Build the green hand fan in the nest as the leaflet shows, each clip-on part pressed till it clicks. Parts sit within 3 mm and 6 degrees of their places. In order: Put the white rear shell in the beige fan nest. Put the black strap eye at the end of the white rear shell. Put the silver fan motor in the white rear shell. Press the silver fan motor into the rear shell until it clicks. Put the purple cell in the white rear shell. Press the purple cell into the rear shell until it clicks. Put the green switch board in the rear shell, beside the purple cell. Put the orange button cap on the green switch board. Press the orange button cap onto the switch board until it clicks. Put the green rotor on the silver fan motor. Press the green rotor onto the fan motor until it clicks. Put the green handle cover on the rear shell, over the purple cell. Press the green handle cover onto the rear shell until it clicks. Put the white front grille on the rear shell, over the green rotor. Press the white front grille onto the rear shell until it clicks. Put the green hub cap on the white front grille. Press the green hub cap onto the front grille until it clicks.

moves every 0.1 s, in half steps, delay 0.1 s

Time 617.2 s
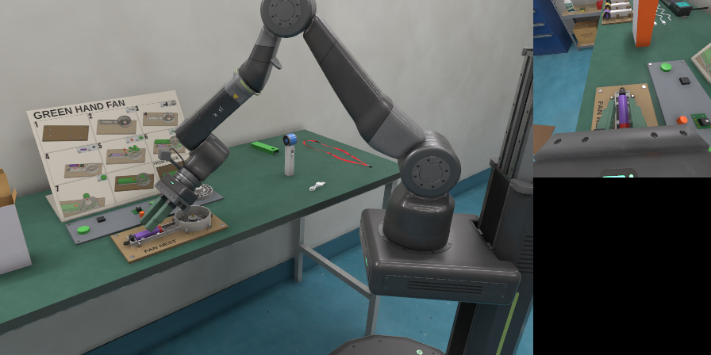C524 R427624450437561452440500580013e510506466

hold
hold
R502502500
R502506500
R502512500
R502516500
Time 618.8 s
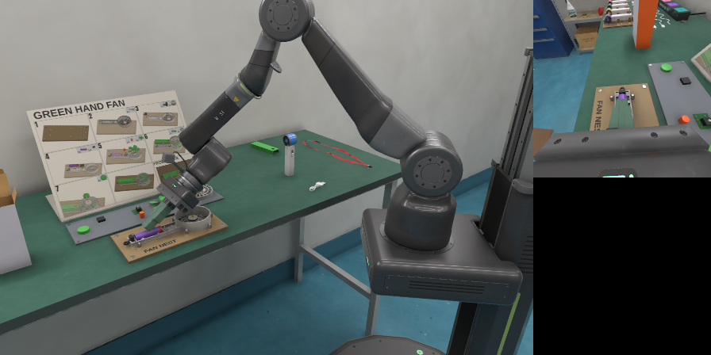C524 R427626450435558451439500579000e508509467

R473484556
R466482574
R463488586
R459494591502500498500
R459494587
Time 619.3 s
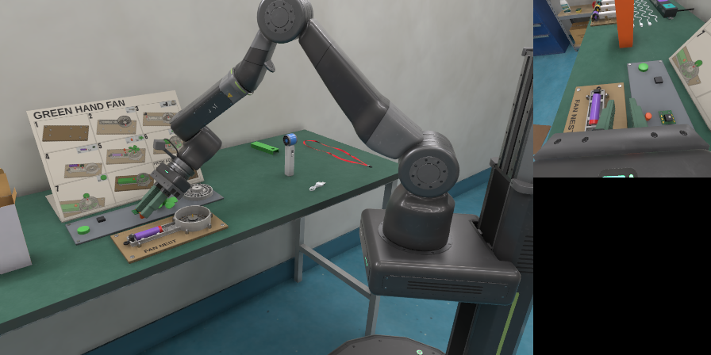C524 R419623466437562452440501580026e508510473

R466496574502500500500
R475498556
R488498529
R496502506
hold
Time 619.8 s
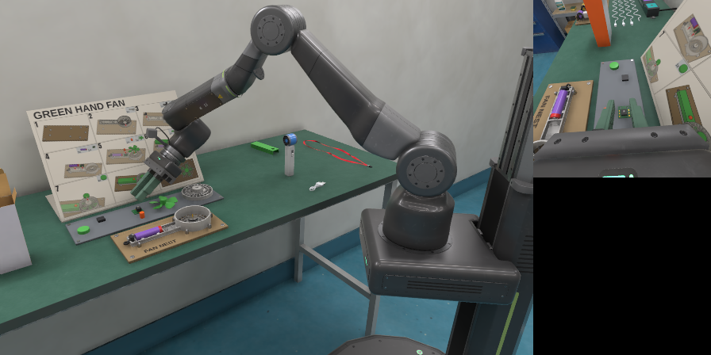C524 R411622484438563452439500579026e505517481

R502500498
hold
R502500500
hold
hold
R500506498
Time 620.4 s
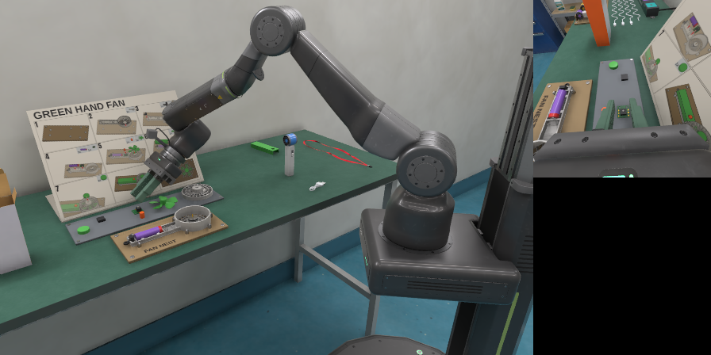C524 R411623484438563453440500580026e505517481

R500516498
R500524498
R500526498
R500520498
R502514498502500500500
